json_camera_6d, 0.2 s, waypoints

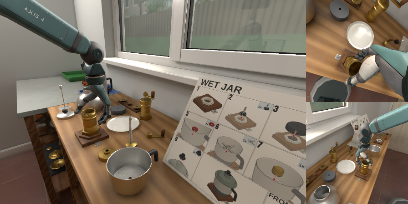R -245 55 585, -57 82 6, 72 46 52, 79, tips 15 0 124, 24 93 126, 6 93 125. Base. Camera 1152, 2 -93 -36
{"arm": {"position": [-0.245, 0.055, 0.585], "rotation": [-0.401, -0.339, 0.851, 0.716, 0.464, 0.522], "gripper": 0.079, "thumb": [0.015, 0.000, 0.124], "index": [0.024, 0.093, 0.126], "middle": [0.006, 0.093, 0.125]}, "base": [0.000, 0.000, 0.000]}

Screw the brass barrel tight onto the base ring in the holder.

{"arm": {"position": [-0.246, 0.055, 0.585], "rotation": [-0.800, -0.233, 0.553, 0.464, 0.344, 0.817], "gripper": 0.079, "thumb": [0.015, -0.001, 0.124], "index": [0.023, 0.093, 0.126], "middle": [0.006, 0.094, 0.125]}, "base": [0.000, 0.000, 0.000]}
